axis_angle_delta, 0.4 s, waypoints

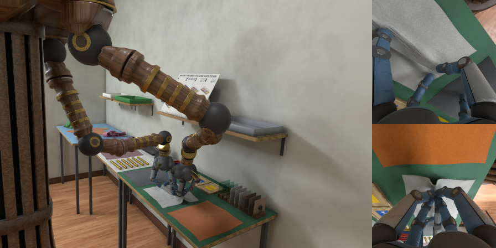R 592 -115 46, 3 20 -98, -61 78 15, 0, tips 0 -8 179, 15 3 177, 2 7 180, -10 1 178. L 608 69 15, -1 -2 -100, -99 16 0, 15, tips 0 21 170, 129 0 170, 0 -14 166, -130 0 170. Base. Camera -209 -1042 627, 65 74 -17, 76 -65 5

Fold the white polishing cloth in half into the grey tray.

right position: 0.0 0.0 0.0; thumb: 0.0 2.5 -1.7; index: -3.1 -0.3 -2.2; middle: -0.2 -3.6 -2.9; ring: 3.4 -0.1 -2.5
left position: 0.0 0.0 0.0; rotation: -0.15 -0.98 -0.14 0.1; gripper: 3.5; thumb: 0.0 0.5 0.7; index: 1.5 0.0 -1.1; middle: 0.0 -0.7 0.9; ring: -1.5 0.0 -1.0
base: 0.0 0.0 0.0
